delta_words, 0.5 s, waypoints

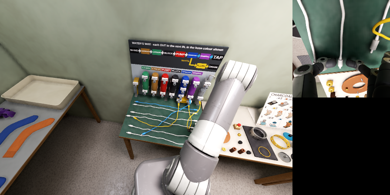R 428 921 383, 19 98 5, 26 -10 96, 24, tips 0 -25 158, 30 124 158, 0 23 160, -30 123 159. Base. Head -8 48. Camera 1712, 0 74 67, 100 0 0

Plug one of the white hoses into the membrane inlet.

R down 11 near 1 tipaway 0 open 1t500499502i500501499m500500500r500502498 B500500500
